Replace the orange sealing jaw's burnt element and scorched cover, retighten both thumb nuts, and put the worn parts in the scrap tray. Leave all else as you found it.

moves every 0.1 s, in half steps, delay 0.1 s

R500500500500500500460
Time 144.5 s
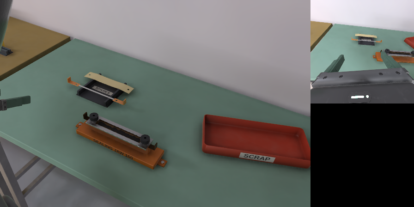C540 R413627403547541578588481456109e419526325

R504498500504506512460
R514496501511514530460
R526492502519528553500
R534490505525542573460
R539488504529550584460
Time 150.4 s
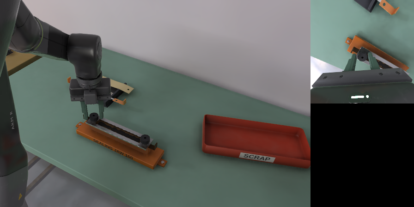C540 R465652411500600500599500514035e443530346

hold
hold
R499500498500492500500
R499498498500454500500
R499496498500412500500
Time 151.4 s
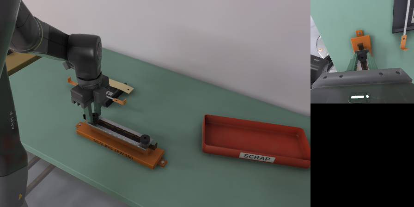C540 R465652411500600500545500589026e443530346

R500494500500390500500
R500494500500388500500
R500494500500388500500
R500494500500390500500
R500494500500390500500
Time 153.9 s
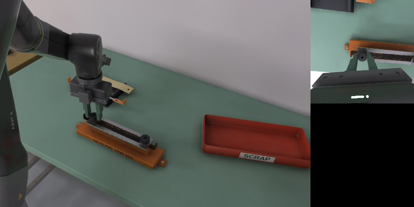C540 R465652411500600500596500470026e443530346

hold
hold
R499494498500500500510
R499494498500500500508
hold
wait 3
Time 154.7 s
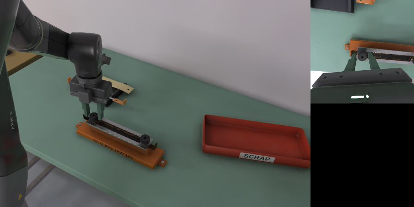C540 R465651411500600500596500471034e443530346

R498500496500508500500
R498502496500544500500
R499502498500584500500
R499502498500604500500
R499502498500608500500
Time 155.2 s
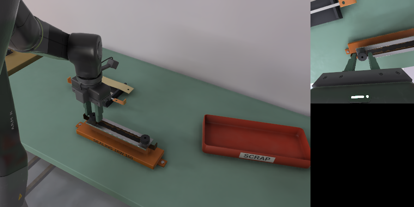C540 R465652411500600500575500434034e443530346

R499500498500608500500
R499498498500606500500
R499498498500606500500
R499500498500608500500
R499500498500608500500
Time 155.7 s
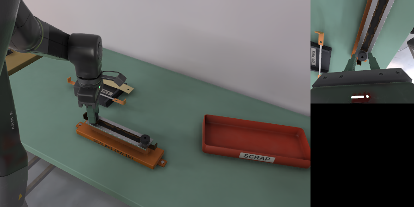C540 R465652411500600500483500401034e443530346

R499498498500606500500
R499498498500606500500
R499498498500606500500
R499498498500608500500
R499498498500608500500
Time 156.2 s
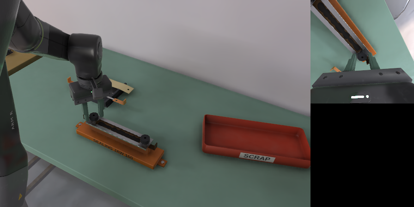C540 R465652411500600500408500461034e443530346

R499500498500606500500
R499500498500606500500
R499498498500608500500
R499498498500608500500
R499498498500606500500
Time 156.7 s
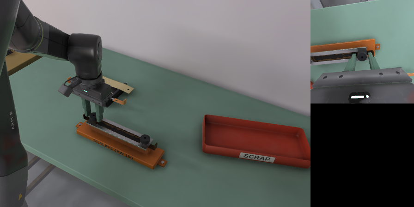C540 R465652410500600500419500558034e443530346

R499500498500606500500
R499500498500608500500
R499498498500608500500
R499498498500606500500
R500498500502606499500
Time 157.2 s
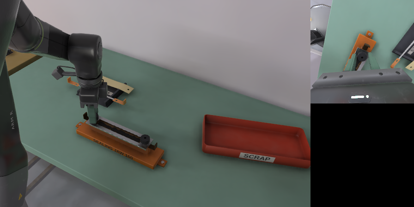C540 R465652410500600500506500600034e443530346

R500500500502608499500
R499498498500608500500
R498498496500606500500
R499498498500598500500
R499500498500562500500
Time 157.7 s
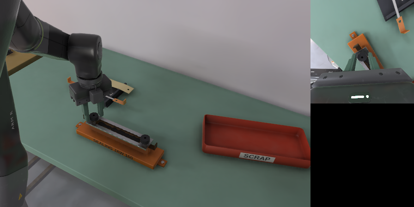C540 R465652410500600500587500549034e443530346

R499500498500522500500
hold
R499498498502500499481
hold
R499498498500500500500
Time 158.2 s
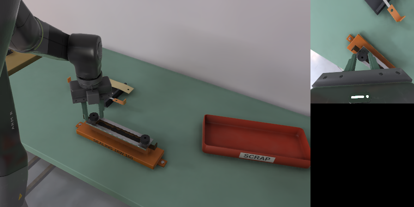C540 R465652411500600500595500532034e443530346

hold
hold
hold
R499500498500492500500
R499498498500454500500
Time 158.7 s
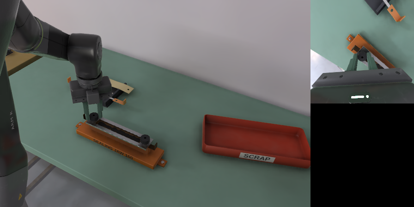C540 R465652411500600500594500533026e443530346

R499496498500416500500
R499496498500398500500
R499494498500394500500
R499494498500392500500
R499494498500392500500
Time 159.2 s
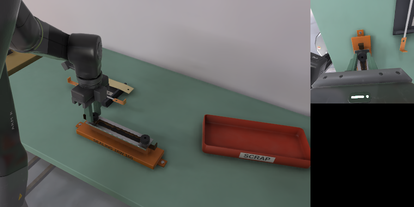C540 R465652410500600500540500592026e443530346

R500494500500394500500
R500494500500394500500
R500494500500392500500
R500494500500392500500
R500494500500392500500
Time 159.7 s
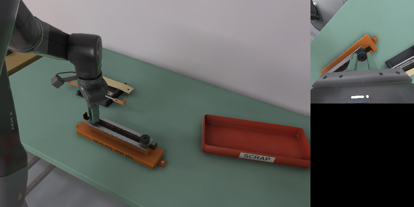C540 R465652410500600500444500583026e443530346

R500494500500392500500
R500494500500394500500
R500494500502394499500
R500494500502392499500
R498494501502392499500
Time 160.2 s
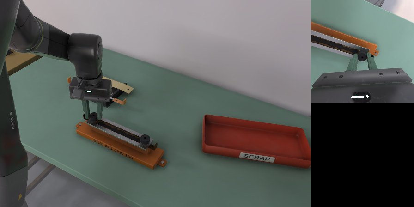C540 R465652410500600500400500506026e443530346

R498494501500394500500
R498494501500394500500
R498494501502392499500
R498494501503392501500
R498494501501392502500
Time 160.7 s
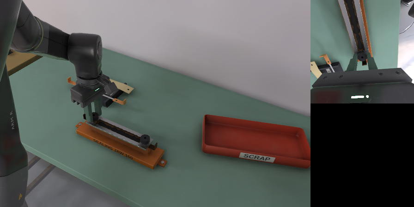C540 R465652410500600500450500413026e443530346

R498494501500394500500
R497494499502394499500
R497494499500392500500
R497494499500392500500
R497494499501392502500
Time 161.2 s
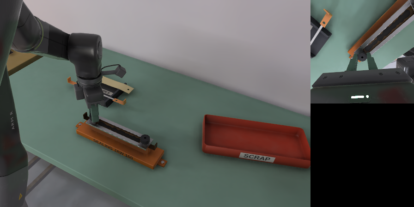C540 R465652410500600500547500412026e443530346

R497494499501394502500
R499494498500400500500
R499494498500438500500
R499494498501478502500
hold
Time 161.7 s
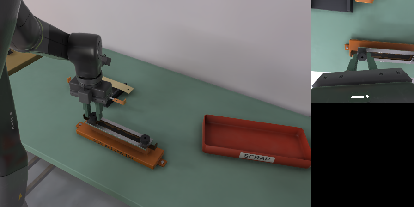C540 R465652411500600500595500470026e443530346

hold
R499494498500500500510
R499494498500500500508
hold
hold
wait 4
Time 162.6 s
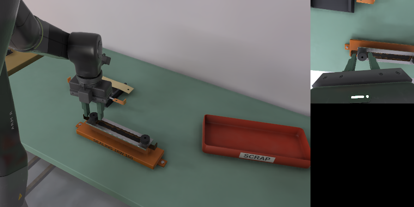C540 R465651411500600500596500471034e443530346

R499500498500508500500
R499502498500546500500
R499502498500584500500
R499502498500602500500
R499502498500608500500
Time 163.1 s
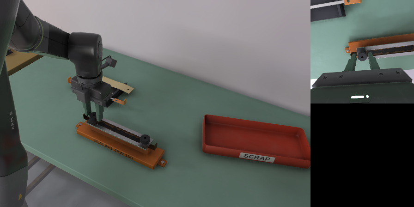C540 R465651411500600500581500441034e443530346

R499500498500608500500
R499498498500606500500
R499498498500606500500
R499500498500608500500
R499500498500608500500
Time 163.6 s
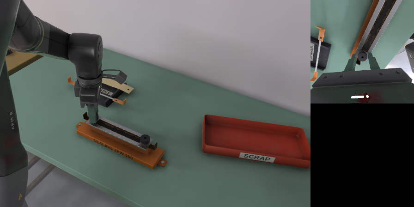C540 R465652411500600500494500400034e443530346

R499498498500606500500
R499498498500606500500
R499498498500608500500
R499498498500608500500
R499498498500606500500
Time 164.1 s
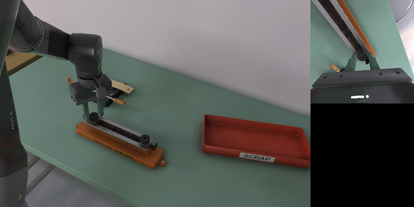C540 R465652411500600501417500444034e443530346

R499500498500606500500
R499500498498608501500
R499500498498608501500
R499498498500606500500
R499498498502606499500
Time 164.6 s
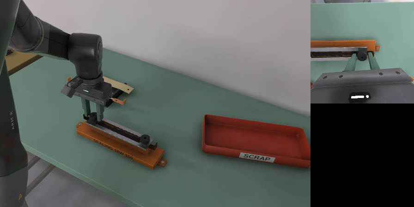C540 R465652411500600500413500550034e443530346

R499498498500608500500
R499498498500608500500
R499500498500606500500
R499500498500606500500
R499498498500608500500
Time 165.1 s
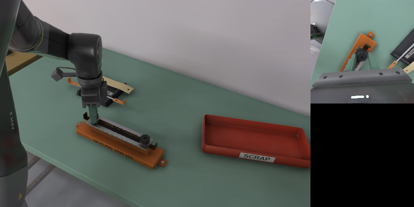C540 R465652411500600500495500600034e443530346

R499498498500608500500
R499498498500606500500
R499498498500606500500
R499498498502600499500
R499500498502562499500
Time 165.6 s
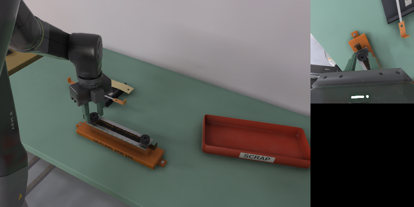C540 R465652410500600500582500557034e443530346

R499500498500522500500
hold
R499498498500500500481
hold
hold
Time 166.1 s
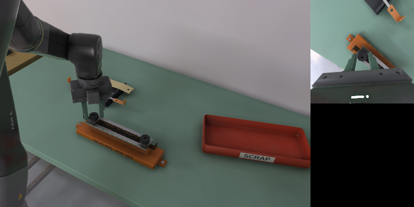C540 R465652410500600500595500532034e443530346

hold
hold
hold
R499498498500492500500
R499498498500454500500
R499496498500414500500
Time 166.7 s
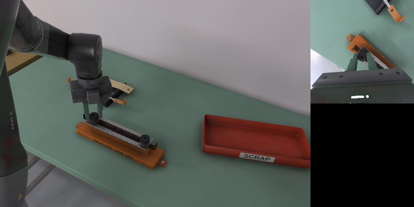C540 R465652410500600500594500534026e443530346

R499496498500398500500
R499494498500394500500
R499494498500392500500
R500494500500392500500
R500494500500394500500
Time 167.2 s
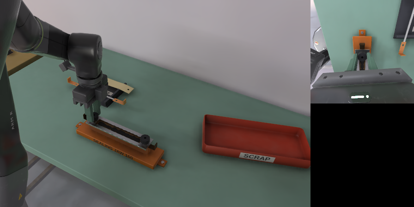C540 R465652410500600500530500595026e443530346

R500494500500394500500
R500494500500392500500
R500494500500392500500
R500494500500394500500
R500494500500394500500
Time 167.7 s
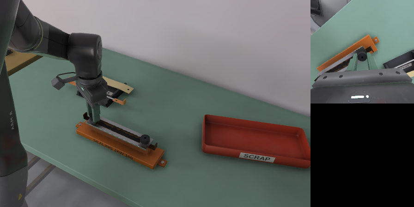C540 R465652410500600500435500576026e443530346

R500494500500392500500
R500494500500392500500
R500494500500394500500
R500494500501394502500
R498494501501392502500
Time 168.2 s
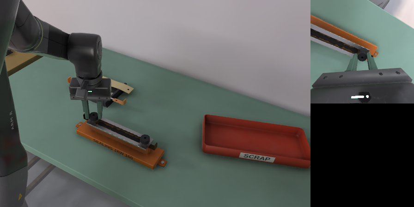C540 R465652410500600500400500496026e443530346

R498494501500392500500
R498494501500392500500
R498494501501394502500
R498494501501394502500
R500494500500392500500
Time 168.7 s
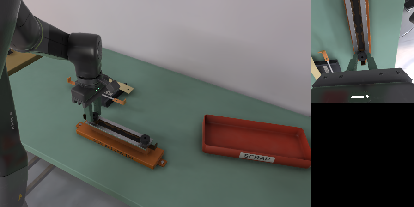C540 R465651410500600500459500409026e443530346

R499494498500392500500
R497494499500394500500
R497494499500394500500
R499494498501392502500
R499494498500392500500
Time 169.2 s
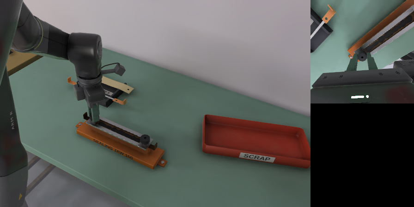C540 R465651410500600500555500417026e443530346

R499494498500400500500
R499494498501438502500
R499494498500478500500
hold
hold
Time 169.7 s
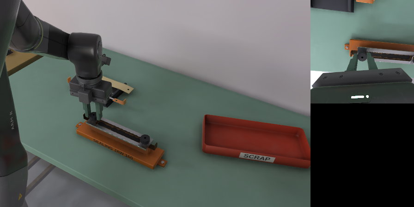C540 R465651410500600500596500471026e443530346

R499494498500500500510
R499494498500500500508
hold
hold
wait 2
R499502498500522500500
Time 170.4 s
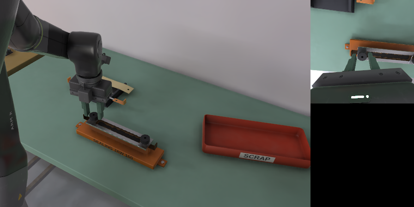C540 R465651411500600500596500471034e443530346

R499502498500560500500
R499502498500586500500
R499502498500594500500
R499500498500594500500
R499500498500594500500
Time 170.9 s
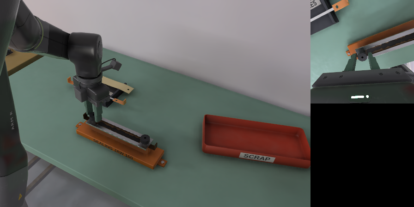C540 R465651411500600500565500424034e443530346

R499498498500596500500
R499498498500596500500
R499498498500596500500
R499500498500594500500
R499500498500594500500
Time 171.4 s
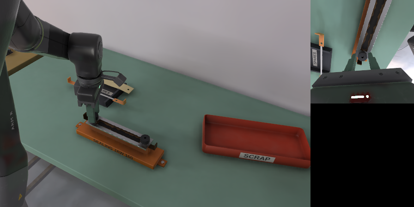C540 R465651411500600500481500402034e443530346

R499498498500596500500
R499498498500596500500
R499498498500594500500
R499500498500572500500
R499500498500536500500
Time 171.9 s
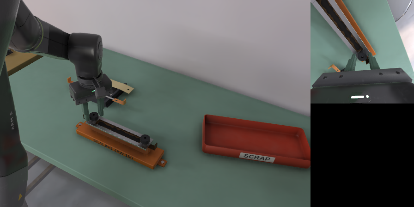C540 R465651411500600500412500453034e443530346

hold
R499498498
R499498498500498500481
hold
hold
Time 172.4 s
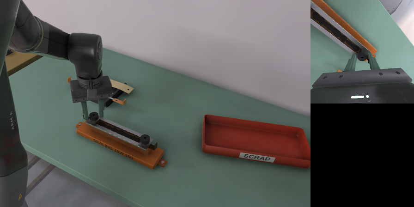C540 R465652411500600500405500468034e443530346

hold
hold
hold
R499498498500480500500
R499496498500442500500
R499496498500414500500
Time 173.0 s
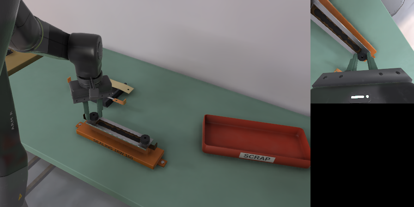C540 R465652411500600500410500456026e443530346

R499494498500406500500
R499494498500404500500
R499494498502404499500
R499494498502406499500
R499498498500406500500
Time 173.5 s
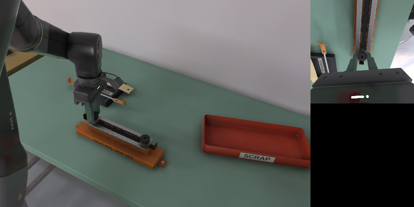C540 R465651411500600500468500405026e443530345

R499500498500404500500
R499500498500404500500
R499498498500406500500
R499498498500406500500
R499498498502404499500
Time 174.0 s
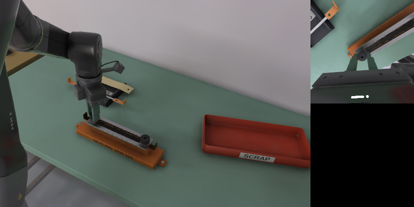C540 R465651410500600500562500421026e443530346

R500498500502404499500
R500498500500426500500
R499500498500466500500
hold
hold
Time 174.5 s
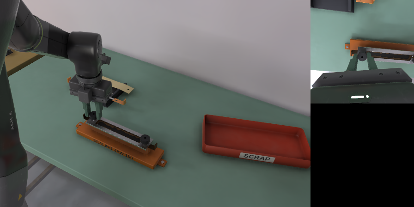C540 R465651410500600500595500470026e443530346

R500490500500520500500
R500480500500540500500
R500472500500548500500
R505472502502552499500
R525478509500564500500
